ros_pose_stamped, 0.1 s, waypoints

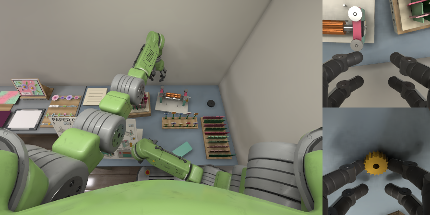R 260 36 21, 22 -17 -96, 63 78 0, 27, tips 18 -21 147, 18 22 147, -18 19 146, -18 -19 147. L 665 29 189, 0 0 -100, 16 99 0, 34, tips 19 25 146, 18 -25 146, -18 -25 146, -18 25 147. Base. Head 0 62. Camera 98 0 850, 47 0 -88, 0 -100 0
right_pose: {position: {x: 0.2600, y: 0.0357, z: 0.0208}, orientation: {x: 0.329, y: 0.934, z: -0.046, w: 0.133}}
right_gripper: {position: 0.0273}
right_thumb: {thumb_x: 0.0181, thumb_y: -0.0213, thumb_z: 0.1472}
right_index: {index_x: 0.0184, index_y: 0.0220, index_z: 0.1467}
right_middle: {middle_x: -0.0184, middle_y: 0.0191, middle_z: 0.1464}
right_ring: {ring_x: -0.0184, ring_y: -0.0193, ring_z: 0.1468}
left_pose: {position: {x: 0.6650, y: 0.0289, z: 0.1889}, orientation: {x: -0.081, y: -0.997, z: 0.001, w: 0.002}}
left_gripper: {position: 0.0336}
left_thumb: {thumb_x: 0.0186, thumb_y: 0.0246, thumb_z: 0.1464}
left_index: {index_x: 0.0184, index_y: -0.0250, index_z: 0.1464}
left_middle: {middle_x: -0.0184, middle_y: -0.0248, middle_z: 0.1462}
left_ring: {ring_x: -0.0184, ring_y: 0.0250, ring_z: 0.1468}
base: {forward: 0.0000, left: 0.0000, turn_left: 0.000}
head: {pan: 0.000, tilt: 1.081}

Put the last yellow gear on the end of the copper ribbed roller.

right_pose: {position: {x: 0.2609, y: 0.0361, z: 0.0190}, orientation: {x: 0.329, y: 0.934, z: -0.046, w: 0.134}}
right_gripper: {position: 0.0282}
right_thumb: {thumb_x: 0.0181, thumb_y: -0.0209, thumb_z: 0.1467}
right_index: {index_x: 0.0184, index_y: 0.0232, index_z: 0.1466}
right_middle: {middle_x: -0.0184, middle_y: 0.0127, middle_z: 0.1465}
right_ring: {ring_x: -0.0184, ring_y: -0.0129, ring_z: 0.1468}
left_pose: {position: {x: 0.6651, y: 0.0295, z: 0.1886}, orientation: {x: -0.078, y: -0.997, z: 0.000, w: 0.000}}
left_gripper: {position: 0.0335}
left_thumb: {thumb_x: 0.0186, thumb_y: 0.0248, thumb_z: 0.1469}
left_index: {index_x: 0.0184, index_y: -0.0263, index_z: 0.1458}
left_middle: {middle_x: -0.0184, middle_y: -0.0247, middle_z: 0.1461}
left_ring: {ring_x: -0.0184, ring_y: 0.0246, ring_z: 0.1468}
base: {forward: -0.0001, left: 0.0002, turn_left: 0.000}
head: {pan: 0.003, tilt: 1.079}
